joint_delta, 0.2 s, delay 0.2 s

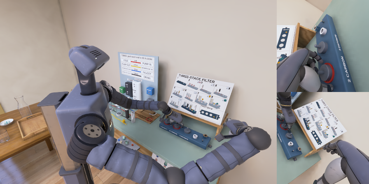R joints 60 17 -14 63 73 -83 -61, 697 -141 260, 29 31 -91, 22 90 38, 96, tips 15 -12 123, 21 106 124, 4 106 125, -13 107 122, -28 104 102. L joints 33 37 -40 103 24 -69 4, 589 223 52, 19 32 -93, -86 51 0, 42, tips 15 -7 124, 15 -86 126, 7 -43 73, -10 -40 66, -22 -39 60. Torso joints 748. Base. Camera 213 -602 742, 9 91 -41, 99 -12 -3

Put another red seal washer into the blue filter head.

R499501500503500499502500 L524526525545537441502501t500501500i500500500m500499503r500500499l500500500 B500500500
